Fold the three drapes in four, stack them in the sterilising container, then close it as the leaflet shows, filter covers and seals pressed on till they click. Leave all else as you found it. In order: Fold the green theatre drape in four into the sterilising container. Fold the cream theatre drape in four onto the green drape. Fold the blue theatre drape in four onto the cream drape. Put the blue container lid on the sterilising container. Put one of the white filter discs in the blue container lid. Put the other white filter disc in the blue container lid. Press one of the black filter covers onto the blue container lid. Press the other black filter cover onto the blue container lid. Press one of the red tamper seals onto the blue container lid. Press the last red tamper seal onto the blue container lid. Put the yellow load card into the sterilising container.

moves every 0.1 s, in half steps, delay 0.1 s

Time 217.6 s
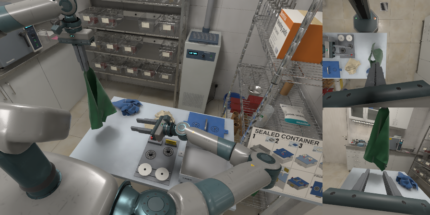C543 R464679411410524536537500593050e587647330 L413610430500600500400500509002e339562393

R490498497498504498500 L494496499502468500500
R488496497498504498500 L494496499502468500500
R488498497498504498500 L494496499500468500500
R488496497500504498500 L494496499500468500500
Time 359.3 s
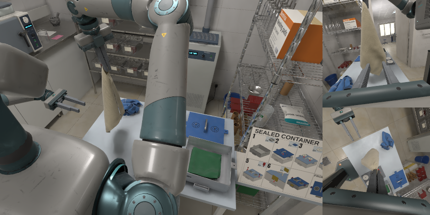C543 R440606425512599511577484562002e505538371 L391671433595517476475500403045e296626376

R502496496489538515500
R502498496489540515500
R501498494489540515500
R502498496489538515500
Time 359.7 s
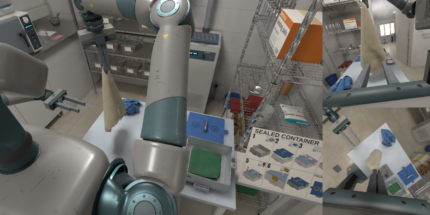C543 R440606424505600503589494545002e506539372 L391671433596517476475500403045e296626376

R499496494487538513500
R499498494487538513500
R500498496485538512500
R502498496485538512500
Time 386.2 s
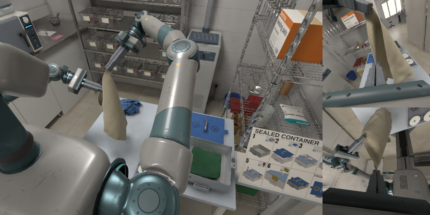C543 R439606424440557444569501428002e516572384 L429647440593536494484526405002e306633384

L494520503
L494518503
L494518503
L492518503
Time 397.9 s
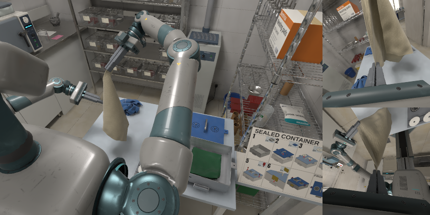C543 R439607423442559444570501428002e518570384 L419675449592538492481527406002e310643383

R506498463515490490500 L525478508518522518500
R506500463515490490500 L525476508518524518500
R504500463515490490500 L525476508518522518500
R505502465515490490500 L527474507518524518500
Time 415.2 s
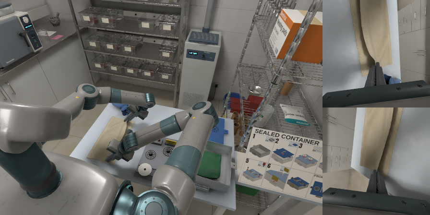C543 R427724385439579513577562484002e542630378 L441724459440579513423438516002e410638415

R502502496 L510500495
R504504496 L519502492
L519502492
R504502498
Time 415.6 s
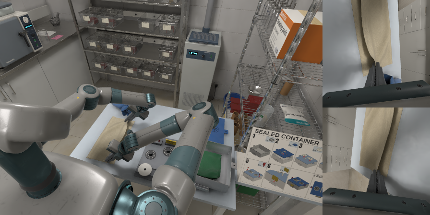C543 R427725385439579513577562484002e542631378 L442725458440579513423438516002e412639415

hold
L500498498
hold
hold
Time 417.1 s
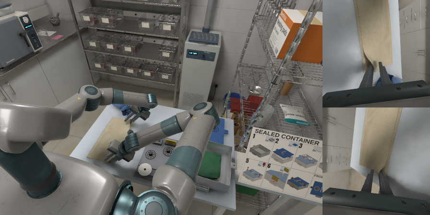C543 R428724385439578512577562484020e543631378 L444724458439579513423438516020e413639414

R527454491 L527450491
R527452491e523442490 L527450491e522488494
R525454492e519442490 L523452494e527476493
R518466494 L518466494
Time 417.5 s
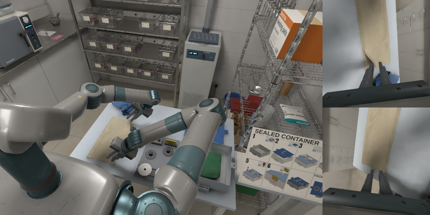C543 R432717384439578513577562484020e547624376 L448717457440579513423438516020e416636414

hold
hold
hold
hold
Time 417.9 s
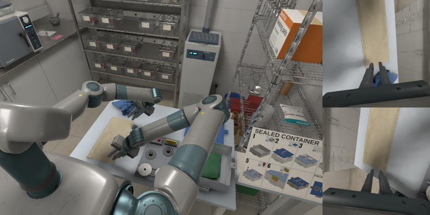C543 R434714384439578512577562484020e549619375 L450714457439579513423438516020e418633413

hold
Re510516495
Re523538488
Re530560481
Re532572477
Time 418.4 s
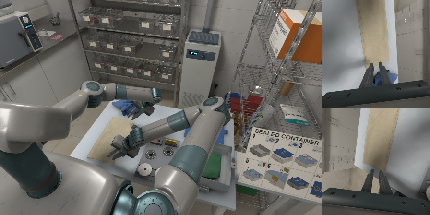C543 R434714384439579512577562484020e550621374 L450714457439579513423438516020e418633413

Re530576475
Re531582471
Re527584469
Re523586468
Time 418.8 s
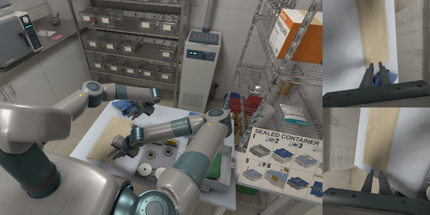C543 R434714384439579512577562484020e555633371 L450714457439579513423438516020e418633413

Re517588466
Re515590464
Re508592463
Re504592461
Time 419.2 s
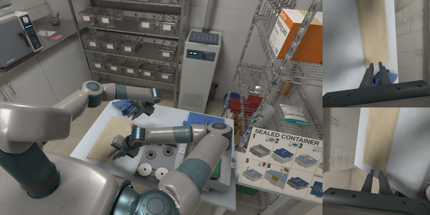C543 R434714384439579512577562484020e558647365 L450714457439579513423438516020e418633413

R500496500502496498530e501574470 L492494497498504498530
R505492508508488495500 L477490494493514491500
R509488513513478491500 L463484490487526485500
R510484519519472488500 L450480487482534480500
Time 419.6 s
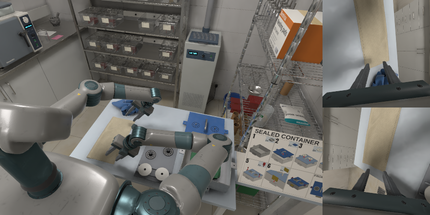C543 R435713384440579512578561488050e558659361 L449713456442580514423440520050e416632414

R510482521521470486500 L446478485478538478500
R512482521521470486500 L446476485478540478500
R514482521519470486500 L448476483478540478500
R516482521519468486500 L450476481478540478500
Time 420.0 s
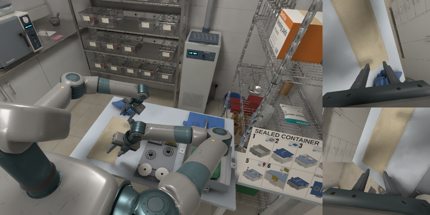C543 R437711388444582511583556508050e558653364 L441710455455588515423453543050e396626420

R516482521519468486500 L450476481478540478500e386476507
R514482521519468486500e497466512 L450476481478540478500e392478501
R514480521521468486500e492448519 L450476481478538480500
R514482521521468486500 L450476481478538480500
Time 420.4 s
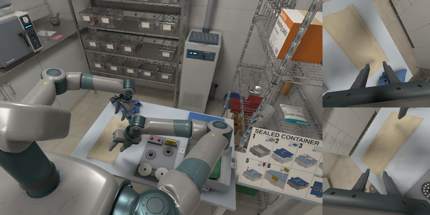C543 R439708391448585510584549525050e557646366 L434707452467593514429466562050e377621421

R514480523521468486500 L450476481478538478500
R514482523519470486500 L450476481478540478500
R512484525519468486500 L452480479480540478500
R509496529517466488500 L459492474486540479500
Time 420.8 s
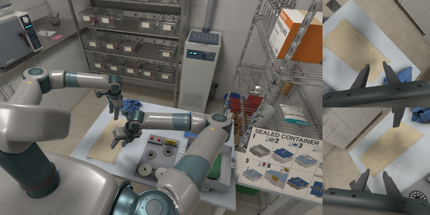C543 R441706395452587511581538545050e556638369 L426704450481598508441482579050e359620419

R505506536515464488500 L465506471492540481500
R502514540513462487500 L473516466496540480500
R500516542513462487500 L475522466496540478500
R500516542513462487500 L475522466498538478500e425522471
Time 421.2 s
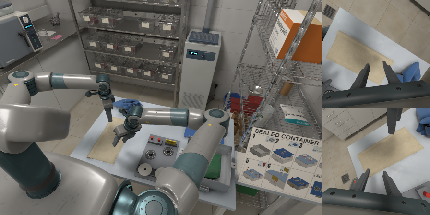C543 R442706400456589510573529563050e553634372 L420704446493600505459493591050e345621416

R498514542513462487500 L475520466498538478500e427520469
R500514542515462487500 L474520464498538478500e433520468
R500516542515462487500 L474520464498540478500
R500518542513462489500 L474520464498540478500
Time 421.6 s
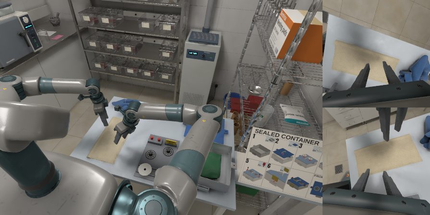C543 R442709408462592507557517580050e547632375 L415708440508600503482498598050e333625411

R500516544513462489500 L474520464498540478500
R500516544513462489500 L474518464498540480500
R500514544515462487500 L474520464498540480500
R500516544515462487500 L476518462498540478500
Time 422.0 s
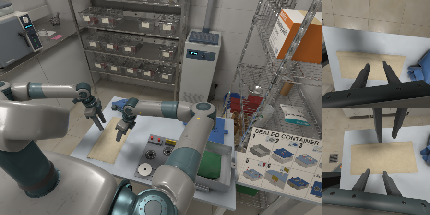C543 R442712415467594506540508591050e542631378 L411711435520598499504500600050e322628405

R500512538513468489500 L479516466498534480500
R503508526507478491500 L486510477499522486500
L493504487499512494500
R502500502502496498500
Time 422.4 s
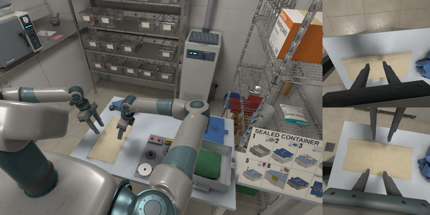C543 R441714421471596506524501597050e536631381 L408714430529596494522500598050e314631399

hold
R502498498
L500498498
hold
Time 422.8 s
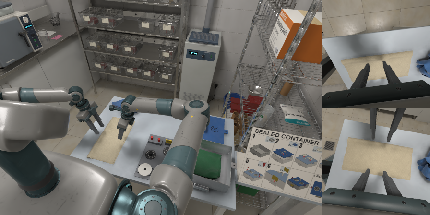C543 R442714422472596506523500597050e535631381 L408714430529596493523500597050e313631398

hold
R504498498
hold
hold
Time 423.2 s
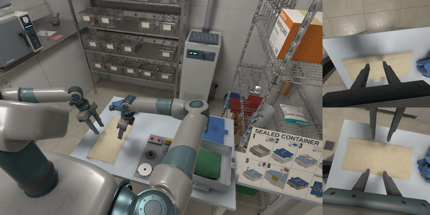C543 R442714422472596506523500597050e536631381 L407714430529596493523500597050e313631398

hold
R504520498 L506522497
R506544499 L510544499500502500500
R506564499502502502500 L514564501
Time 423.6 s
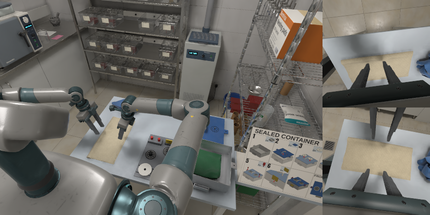C543 R442716422472596506523500597050e536631381 L408716430529596493523500597050e313632398

R506566501 L516566500500504500500e526530516
R506548499e498526498 L512550501
Re496514500
R502508498
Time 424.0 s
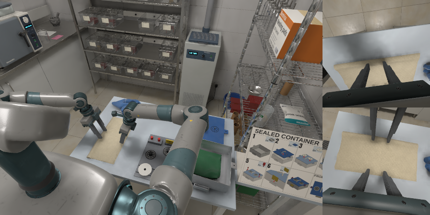C543 R443725422471595507524500597050e536638380 L410725430528596492524501597050e317636400

L502500496
hold
R502498498
hold
hold
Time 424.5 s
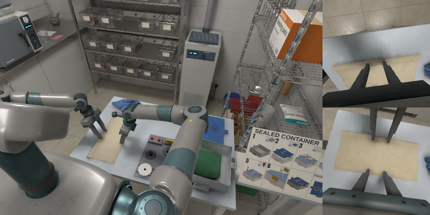C543 R443726422471595508524500597050e535638380 L410726430529596492525500597050e317637401

L504496498
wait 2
R502500498 L504500498
R500502498 L504502498
R500504498 L504504498
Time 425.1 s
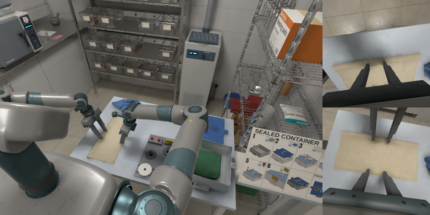C543 R443726422471595508524500597050e536638380 L410726431529596493525500597050e317637401

R498506498 L504504498
R498506498 L504504498
R498506498
R498506498
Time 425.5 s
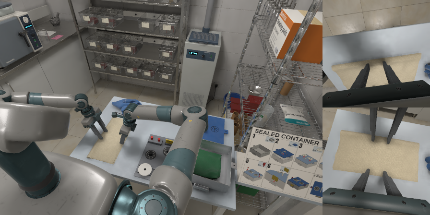C543 R443727422471595508524500597050e535639380 L411727430529596492525500597050e318637401

R500506498 L502500498
R500508498 L502502498
R500508498
R498508498 L502502498
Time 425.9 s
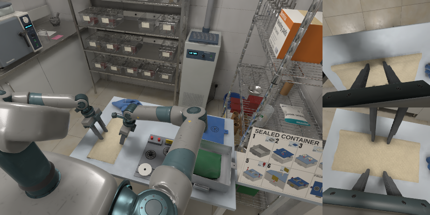C543 R442728423471595508524500597050e535639380 L411728430529596492525500597050e318637401

L502502498
hold
hold
hold
